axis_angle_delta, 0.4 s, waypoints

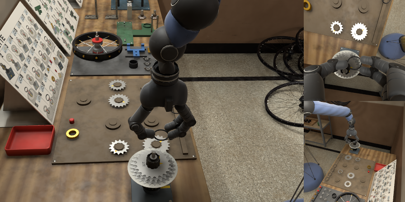R 685 -469 154, -2 0 -100, -85 52 1, 29, tips 0 -28 158, 15 23 160, -15 24 160. Base. Camera 1137 -88 728, -58 -54 -62, -70 71 4

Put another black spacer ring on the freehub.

position: 4.8 2.2 -1.0; rotation: 0.17 -0.17 0.97 2.4; gripper: 1.4; thumb: 0.0 0.3 -0.1; index: 0.0 -0.2 0.0; middle: 0.0 -0.2 -0.1
base: 0.0 0.0 0.0
